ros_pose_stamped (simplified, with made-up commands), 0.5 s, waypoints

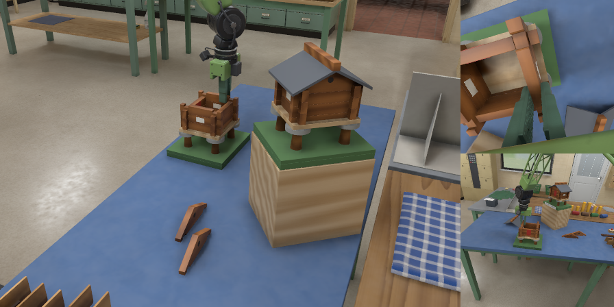R 868 279 134, 0 0 -100, 46 89 0, 13. Base. Camera 808 -998 676, 5 87 -49, 100 -5 2
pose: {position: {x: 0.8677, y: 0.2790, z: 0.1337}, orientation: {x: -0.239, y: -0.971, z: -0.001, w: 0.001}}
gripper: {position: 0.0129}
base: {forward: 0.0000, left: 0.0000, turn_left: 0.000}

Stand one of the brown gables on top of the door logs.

pose: {position: {x: 0.8677, y: 0.2790, z: 0.1343}, orientation: {x: -0.239, y: -0.971, z: -0.001, w: 0.002}}
gripper: {position: 0.0230}
base: {forward: 0.0000, left: 0.0001, turn_left: 0.000}
